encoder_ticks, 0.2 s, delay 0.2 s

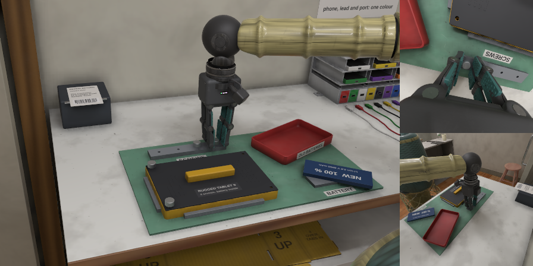R joints 112 31 74 94 -72 -85 -120, 776 -59 39, 0 0 -100, 0 100 0, 22. Torso joints 394. Camera -31 285 513, 82 -31 -47, -33 -94 5
3317,2397,2895,3118,1232,1085,683,22,394

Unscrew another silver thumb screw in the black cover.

3351,2359,2899,3118,1270,1080,865,38,392
